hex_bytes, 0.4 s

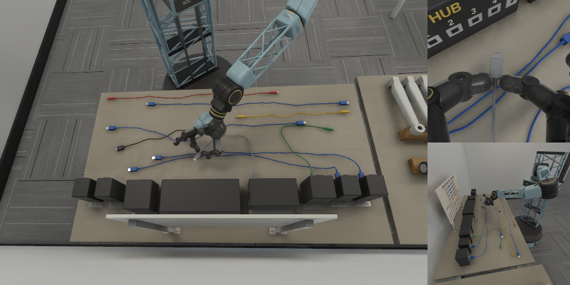R -122 907 331, -43 74 -52, -80 -4 60, 8, tips 0 -21 160, 30 94 176, 0 11 161, -30 95 176. Base. Camera 976, -7 92 38, 100 7 0

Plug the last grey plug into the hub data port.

7C8585792BA18284C6FFF80080D8018008008008007F37F3800800800800800800
